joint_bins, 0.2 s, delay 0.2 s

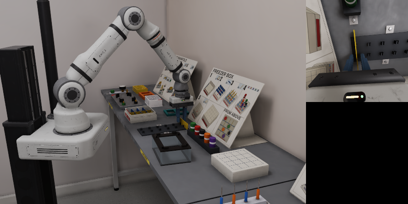R joints -33 40 104 0 37 98, 511 288 883, -1 0 -100, -91 -42 1, 22. Torso joints 530. Base. Camera 554 -1178 1410, -12 95 -28, 99 12 -3

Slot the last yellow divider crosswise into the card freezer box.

128 128 128 128 128 128 0 128 128 128 128
